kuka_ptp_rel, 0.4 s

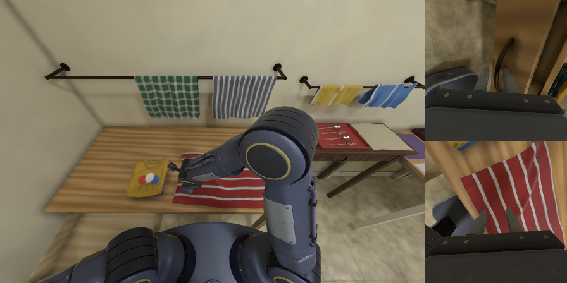R joints -57 44 -7 114 -35 28 12, 336 93 972, 26 9 -96, 91 -37 21, 41. L joints 118 66 -12 82 62 71 -86, -63 524 735, 71 -1 -70, 70 0 71, 29. Torso joints 586. Base. Head 0 49. Camera 48 3 1597, 66 0 -75, 0 -100 0

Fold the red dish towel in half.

R: PTP_REL {A1 0.54, A2 0.08, A3 0.44, A4 -0.39, A5 0.58, A6 0.58, A7 -0.27}
L: PTP_REL {A1 0.12, A2 -4.53, A3 -5.78, A4 0.90, A5 -0.66, A6 5.79, A7 -1.01}
L: GRIP(31.6)
